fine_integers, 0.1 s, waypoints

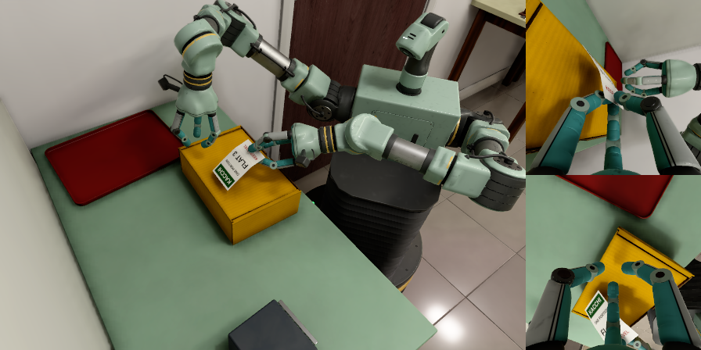R 385 -479 148, 8 -7 -99, -76 65 -11, 30, tips 0 -23 147, 19 11 146, -20 11 146. L 389 -330 158, 21 -93 -31, 28 -24 93, 0, tips 0 9 146, 6 -2 145, -5 -3 146. Base. Camera 1016 -151 768, -67 -17 -73, -29 96 4
38511,-47948,14794,-12955,28100,-1545,2955,0,-2307,14667,1930,1117,14624,-2009,1111,14643,38949,-32970,15784,18365,4169,12,0,0,898,14641,569,-232,14542,-536,-335,14645,0,0,0

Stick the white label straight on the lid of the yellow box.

38577,-47949,14868,-12769,28168,-1437,2997,0,-2333,14676,1958,1141,14637,-2038,1114,14654,36355,-34596,15844,18325,4254,114,0,0,-211,14016,-621,391,13772,893,551,13679,-28,-33,4
